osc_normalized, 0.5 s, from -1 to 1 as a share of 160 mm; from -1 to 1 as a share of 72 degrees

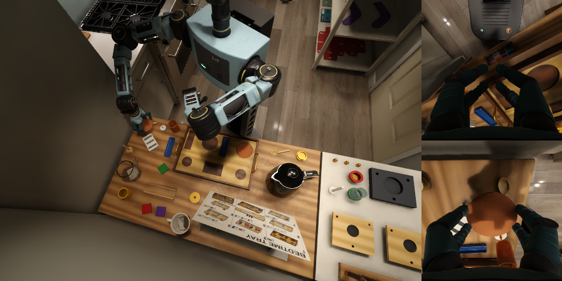R 476 -235 71, 0 0 -100, -86 -50 0, 76, tips 19 -45 131, 19 46 131, -19 46 131, -19 -45 131. L 241 -34 72, 0 0 -100, 0 100 0, 12, tips 19 14 131, 19 -14 131, -19 -14 131, -19 15 131. Base. Camera 511 469 1035, -22 -34 -92, -71 70 -9

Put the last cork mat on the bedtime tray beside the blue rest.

[0.000, 0.000, 0.000, 0.000, 0.000, 0.000, -0.09, 0.000, 0.000, 0.000, 0.000, 0.000, 0.000, 0.000, 0.000, 0.000, 0.000, 0.000, 0.000, 0.099, 0.070, 0.017, 0.001, 0.001, 0.200, 0.79, 0.000, 0.000, 0.000, 0.000, 0.000, 0.000, 0.000, 0.000, 0.000, 0.000, 0.000, 0.000, 0.000, 0.000, 0.000]
